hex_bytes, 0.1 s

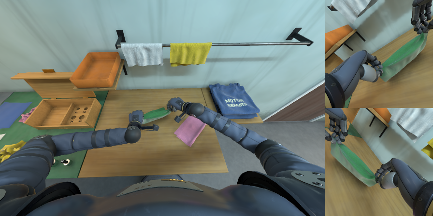R 54 590 409, -22 95 21, -58 -30 76, 0, tips 15 45 122, 21 59 126, 5 56 124, -12 53 122, -28 55 109. L -129 596 337, -1 95 31, 14 31 -94, 0, tips 16 -43 122, 21 -57 125, 4 -57 124, -13 -54 122, -28 -56 109. Base. Head -3 55. Camera 1553, 0 81 58, 100 0 0

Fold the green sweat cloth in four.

81E77283A823802807FFF80080080080080080080080080080080080080080080081D88F83A7D18137FEFFF800800800800800800800800800800800800800800800800800800800800
